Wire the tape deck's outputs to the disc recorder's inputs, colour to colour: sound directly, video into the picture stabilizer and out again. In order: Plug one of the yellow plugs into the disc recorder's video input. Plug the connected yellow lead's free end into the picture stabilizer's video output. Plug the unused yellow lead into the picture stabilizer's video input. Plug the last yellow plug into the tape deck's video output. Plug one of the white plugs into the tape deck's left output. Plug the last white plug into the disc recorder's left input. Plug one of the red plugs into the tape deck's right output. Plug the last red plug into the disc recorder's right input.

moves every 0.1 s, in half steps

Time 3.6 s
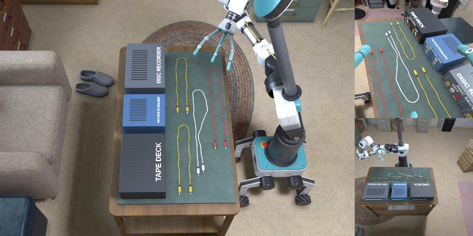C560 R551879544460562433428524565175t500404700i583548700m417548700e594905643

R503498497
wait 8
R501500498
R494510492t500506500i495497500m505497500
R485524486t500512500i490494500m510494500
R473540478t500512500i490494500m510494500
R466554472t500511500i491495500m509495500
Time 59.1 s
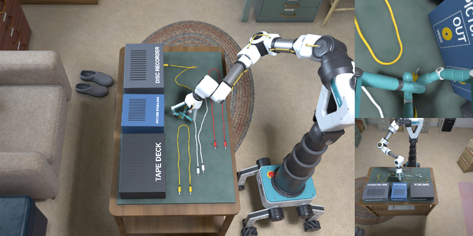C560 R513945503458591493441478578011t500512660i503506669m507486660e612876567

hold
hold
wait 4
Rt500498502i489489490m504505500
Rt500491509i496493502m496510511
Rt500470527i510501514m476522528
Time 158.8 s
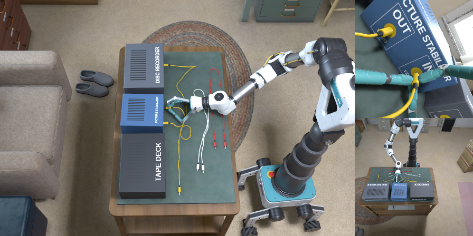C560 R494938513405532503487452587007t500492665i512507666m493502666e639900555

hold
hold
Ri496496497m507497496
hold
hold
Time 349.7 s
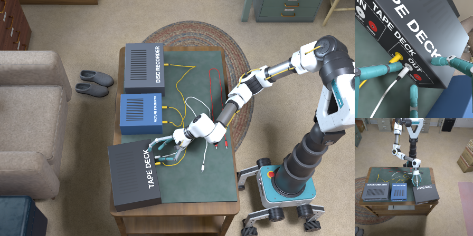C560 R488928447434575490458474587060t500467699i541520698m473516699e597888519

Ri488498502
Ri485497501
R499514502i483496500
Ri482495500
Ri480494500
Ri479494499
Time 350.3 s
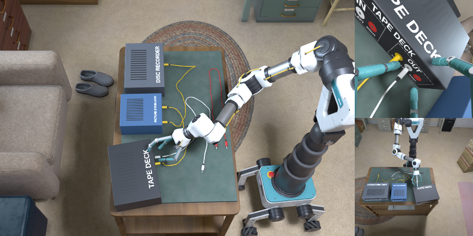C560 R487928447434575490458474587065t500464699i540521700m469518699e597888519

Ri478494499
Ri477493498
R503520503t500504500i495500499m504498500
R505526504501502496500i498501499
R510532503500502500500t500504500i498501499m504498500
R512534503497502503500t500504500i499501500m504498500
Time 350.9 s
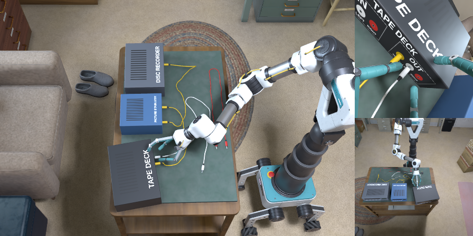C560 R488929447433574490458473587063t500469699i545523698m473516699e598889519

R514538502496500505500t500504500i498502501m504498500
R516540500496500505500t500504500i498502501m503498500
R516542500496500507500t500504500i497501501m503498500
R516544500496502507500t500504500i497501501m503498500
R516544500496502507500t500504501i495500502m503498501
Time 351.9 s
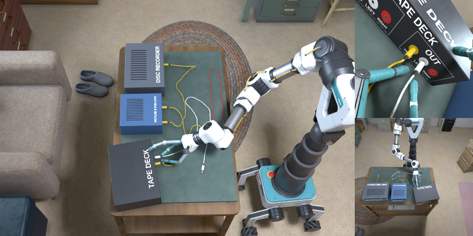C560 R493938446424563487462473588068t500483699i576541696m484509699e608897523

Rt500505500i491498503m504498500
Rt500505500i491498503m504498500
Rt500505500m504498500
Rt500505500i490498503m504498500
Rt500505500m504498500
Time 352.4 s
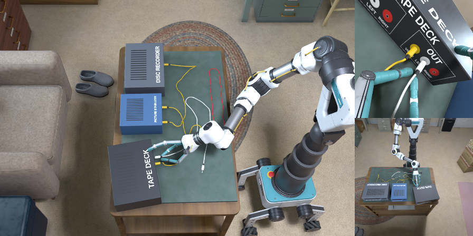C560 R493938446424563486462473588060t500492699i579543696m490506699e608897523

Rt500505500m504497500
Rt500505500i490498504m504497500
Rm504497500
Ri491498504m505497500
Rt500504498i486495504m504497498
Rt500505498i484494504m505497497
hold
Rt500506498i481492505m508494496
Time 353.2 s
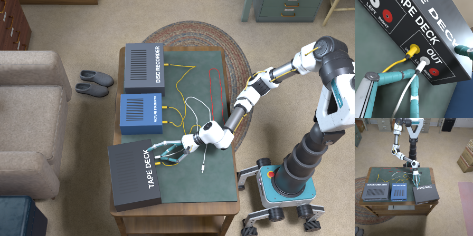C560 R493938446424563486462473588054t500497699i579543697m495505700e609897523

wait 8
Ri482493504
hold
hold
hold
hold
hold
hold
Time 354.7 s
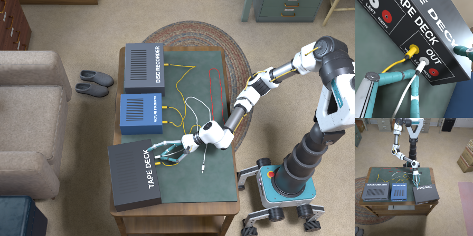C560 R493938446423563486462473588052t500498699i578542697m495505699e608897523

hold
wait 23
R500510500500502494500
R501510498497504495500
R499508496495504495500
R499508496496504493500
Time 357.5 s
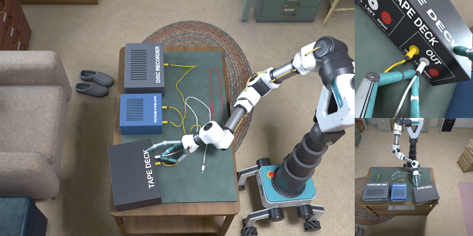C560 R493938446423562486463474589052t500498699i577542697m495505699e609897523

R501508498496504493500
hold
R500510500500502494500t500503499i487495503m504495498
R499510502
Rt500502499m504496498
Rm504496498
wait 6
Rm503497498
Rt500502499
hold
hold
Rt500502499
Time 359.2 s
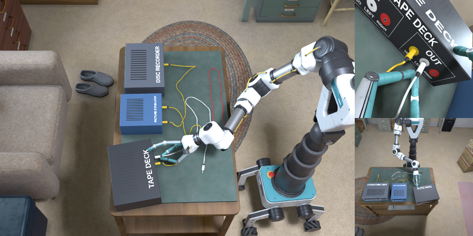C560 R492938445423562487464475590053t500497698i577542697m495505699e609897522

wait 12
Rt500501499
hold
hold
R499506502500500492500
R499504502501500490500
hold
hold
hold
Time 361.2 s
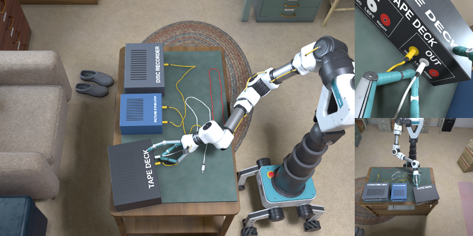C560 R493938446424564486463476590052t500497698i577541697m495505699e608897522

Rt500505498i483493504m507495497
Rt500506498
hold
Rm507494497
hold
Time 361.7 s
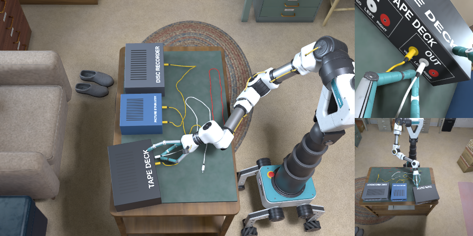C560 R493937446424564486463476590051t500498698i576541697m495505699e608897522

hold
R498510501501500498500t500506499m507493497
R496512501499502502500
R494512500499502504500
R494512500499502502500
hold
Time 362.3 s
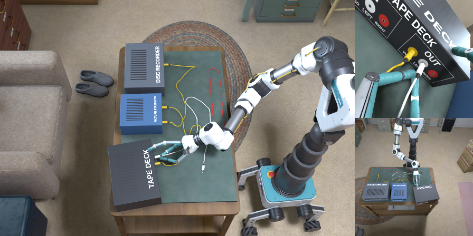C560 R492938445421560487465475590050t500498699i575540698m495505699e610898521

hold
hold
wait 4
R501512502
R504516501502500494500t500504498i489496503m506495498
R506520502503500497500t500501499i496499501m502498499
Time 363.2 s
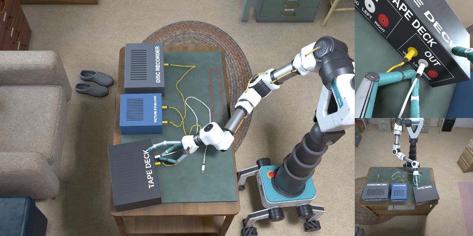C560 R492938445421560487465474590051t500498699i576541698m495506699e610898521

R506522502t500499500i499500500m499500500
R506518502i499500501m499500500
R504512501t500498500i496499502m498501500
Rt500497500i495499502
R499504502t500493500i495499503m494503500
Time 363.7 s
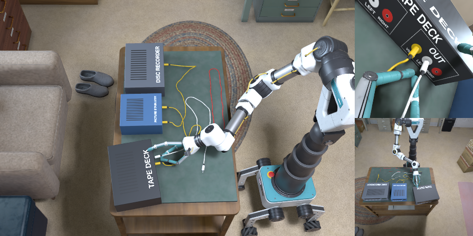C560 R493940446421560487465473590062t500494699i585544695m493507699e611899521

R498498501t500487501i492499505m488505500
R494492500499500498500t500483501i489499506m484507500
R492488500497502497500t500482500i486498506m486507500
R490488499t500487500i485498505m491504500
R488486499496504499500i486498504e488492499
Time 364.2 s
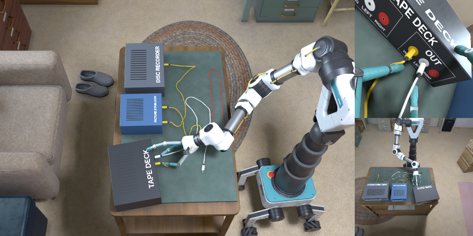C560 R491938446421559487466474590088t500470700i579544700m473516699e611898521

R486488498496504499500t500504500i494501502m503498500
R488488499494504500500t500505500i500502500
R488488499t500506500i502502499m504497500
R492488498496504501500t500506500i502501499m504497500
R494488498m504498500
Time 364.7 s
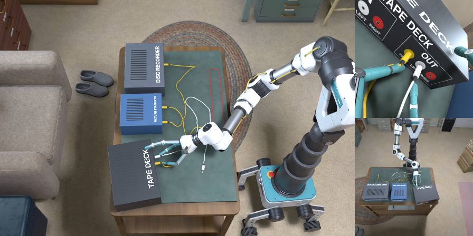C560 R489937445420559487467477592081t500474700i579546700m479512699e609898521

Rt500507499m504498500
Rt500501499m504498500
Rm504498500
Rm504498500
Rm504498500
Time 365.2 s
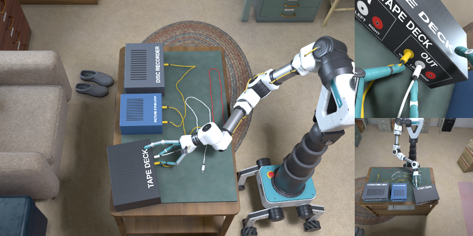C560 R489937446420559487468477592077t500475699i579546700m484509699e609898521

Rm504498500
Rm504498500
Rt500501500m504497500
Rt500501500m504497500
Rt500501500m504497500
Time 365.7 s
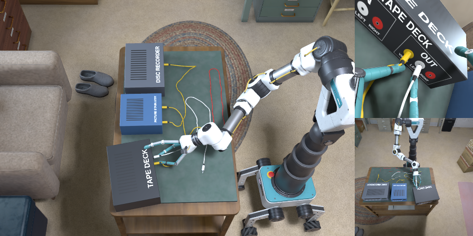C560 R489937446420559487468477592072t500475700i579546700m491505699e609898520

Rt500501500m504498500
Rm504498500
Rt500503499i496498501m503498499
Rt500508498i489494503m508495496
Rt500513496i483490504m514492493
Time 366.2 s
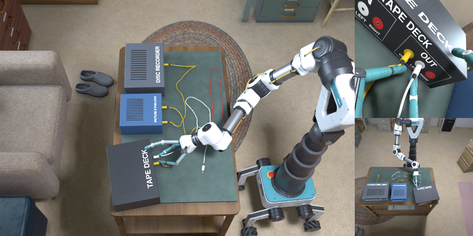C560 R489937446420559487468477592060t500480698i572542701m495501699e609898520

Rt500514496i482489503m516491492
Rt500509498m517493493
Ri485492502
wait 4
R507500498507494498500t500502499i492496501m510497496
R511500499514488495500t500501500i499500500m501500500
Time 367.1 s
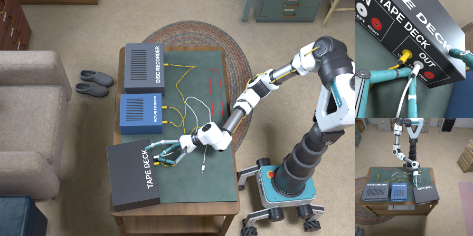C560 R489936446420558487468476592052t500489696i570540701m495499699e609898520

R513500499520482495500t500499500i501500500m499500500
R515502500522480494500t500498500i501499501m498500500
R516502502524478494500t500497500i501499501m498501499
R514502504524480494500t500497500i501499501m498502500
R510500501518484496500t500496500i502499501m497502500
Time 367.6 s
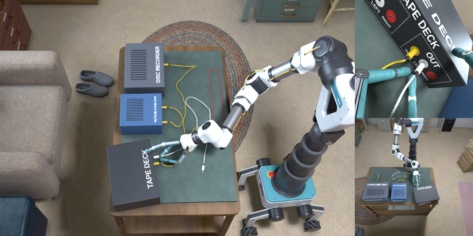C560 R491937446424563486455465582060t500486696i575544701m492501699e606895524

hold
R502496499505496497500
R501492498i498497501
R499488498502500494500i497497501e483488502
R499484496502500492500i497497501
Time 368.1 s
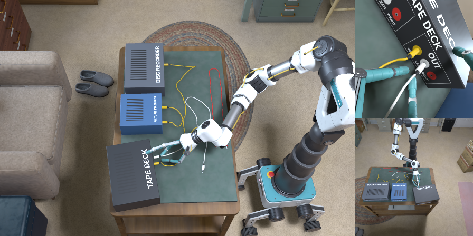C560 R492937446425565486452462579064t500483696i576543702m490502699e605893525

R497480497502500492500
R497476497502500492500i498498501
R497476497503500490500t500496501i500500499m498502500
R497476497502500492500t500493502i501501499m496504501
R499480498502500494500i500501498m496504500
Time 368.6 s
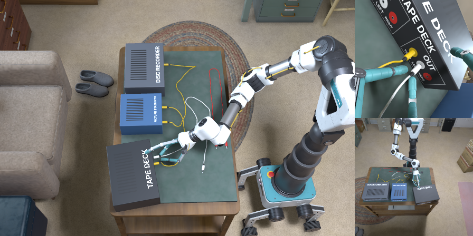C560 R491933446429569487449464578067t500479697i574541702m488504699e601891524

R501490498t500492501m495504500
Rt500487501m492506500
Rt500488501i499500499m488509500
Rt500492501i498500499m486510500
Ri498499499m489508500
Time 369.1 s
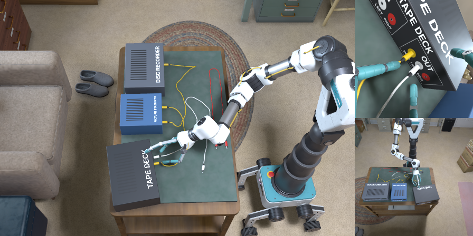C560 R491932446430571487449464578088t500463699i572542700m473515699e600890524

Ri497499500
Ri497498500
Ri497498500
Ri496498500m499500500
Ri496498500
Ri496498500
Ri496498500
Ri496498500
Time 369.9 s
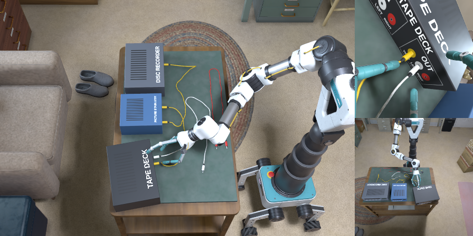C560 R491932446430571487449464578086t500462700i563537699m467519699e600890524

Ri496498500
Ri496498500
Ri496498500
Ri496497500
Ri497497500
Ri497498500
Ri497498500
Rt500504500i499499500m503499500
Rt500505500m504498500
R501500498499500502500t500505500m504498500
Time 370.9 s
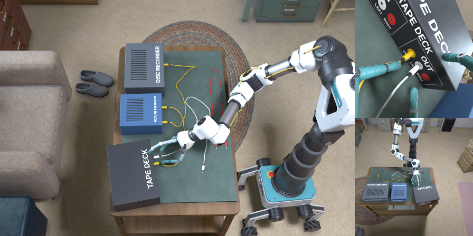C560 R491932446430570487449464578077t500466700i557533699m470518699e600890524

R501502498499500504500t500505500m504497500
R501502498498500506500t500505500m504497500
R500504500498500508500t500505500m504498500
R496506499499500510500t500506499i499499500m504498500
R494510500498500514500m504498500
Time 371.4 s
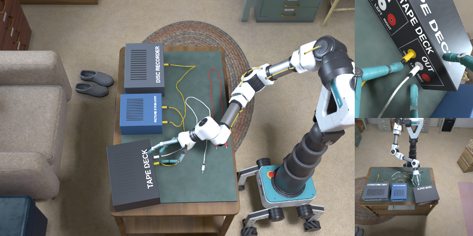C560 R490933446427567486450463579070t500470700i558534699m476514699e601891525

R492512500497502518500t500501500m504498501
R491514502497502520500m504498500
R489516501497502520500t500499500m504497500e518512503
R487516501498502516500m505497500e514510502
R487516501498502514500m504497500
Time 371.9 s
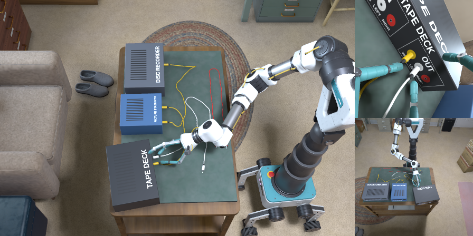C560 R490934445420558483454460579065t500470698i558533699m483510700e605894526

R487516501499502510500t500498501m505497500
Rm505497500
Rm505497500
R491510502503504503500m505497500
Rm505497500
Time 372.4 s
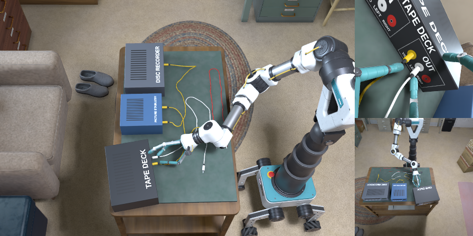C560 R489934445418555483456459580059t500471698i558533699m489506700e607895526

R493510502t500499501i496498501m503499499
Rt500503500i490494501m507496497
Rt500505500i488493501m508495496
hold
hold
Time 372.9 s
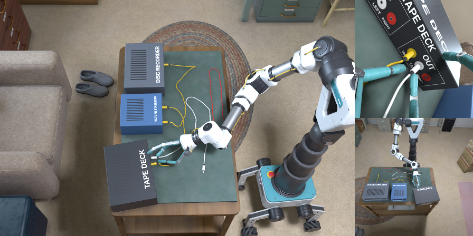C560 R488935446417554484457458580051t500476698i559532699m496502697e607895525

hold
Rm503498499
hold
hold
hold
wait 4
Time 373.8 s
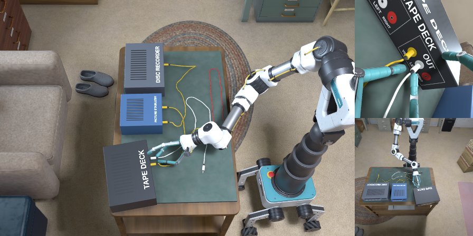C560 R488935445417554484457457580050t500476698i560531699m497502697e607895525

hold
hold
hold
Rt500503500i484493501m504498499
Ri486494500m503498499
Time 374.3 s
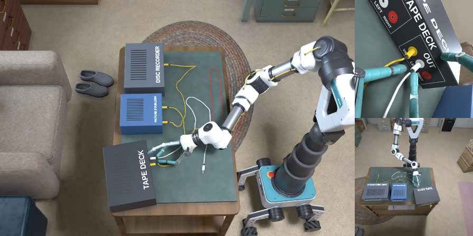C560 R488935445417553484457457580045t500478698i557531699m499501696e607895525

hold
R504502501t500499500m500499500
R507498504t500494500i482492500m490506502
R510492509t500489501i476489500m476513503
R512486509t500488501i479489500m472516502
R511474507501500496500t500492501m481511501
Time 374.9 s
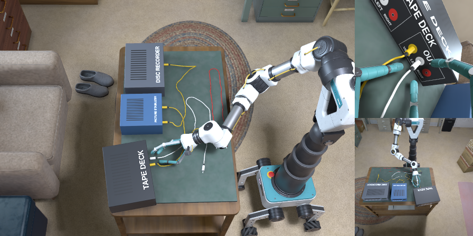C560 R489934447417554485457458580052t500468699i535520699m478513699e607895526

R512472503500500492500
R512468503501500488500
R512466501502500484500
R512464501505500483500e471476507
R511466499505500481500e468474502
